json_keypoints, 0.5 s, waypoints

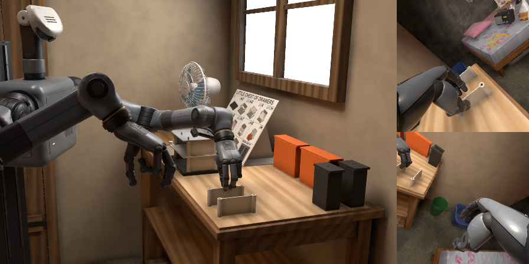R 479 -399 960, 0 0 -100, 100 0 0, 50, tips 17 14 124, 27 80 125, 6 80 125, -13 40 67. L 646 -18 824, 3 -7 -100, -35 93 -8, 20, tips 16 -28 123, 25 -65 125, 6 -64 124, -13 -40 67. Base. Camera 656 -1287 1262, -7 97 -21, 100 8 1
{"right": {"points": [479.6, -399.1, 1079.7, 444.4, -399.2, 959.8, 514.4, -399.2, 959.7], "thumb": [16.6, 13.8, 123.9], "index": [26.6, 80.3, 124.9], "middle": [5.6, 80.4, 125.1], "ring": [-13.1, 40.3, 66.9]}, "left": {"points": [642.2, -9.8, 943.6, 638.8, 0.2, 822.4, 652.7, -36.9, 825.4], "thumb": [16.4, -28.4, 123.4], "index": [25.1, -65.1, 125.2], "middle": [5.6, -64.2, 124.1], "ring": [-13.1, -40.0, 66.6]}, "base": [0.0, 0.0, 0.000]}

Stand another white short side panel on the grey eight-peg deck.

{"right": {"points": [479.6, -399.3, 1079.6, 444.6, -399.4, 959.7, 514.2, -399.3, 959.6], "thumb": [16.6, 13.9, 123.9], "index": [26.6, 80.2, 124.9], "middle": [5.6, 80.2, 124.3], "ring": [-13.1, 40.0, 67.3]}, "left": {"points": [642.2, -9.4, 921.7, 639.6, -0.7, 800.5, 652.9, -36.4, 803.7], "thumb": [16.4, -29.5, 123.4], "index": [25.2, -62.6, 124.7], "middle": [5.6, -63.2, 124.1], "ring": [-13.2, -39.9, 66.7]}}
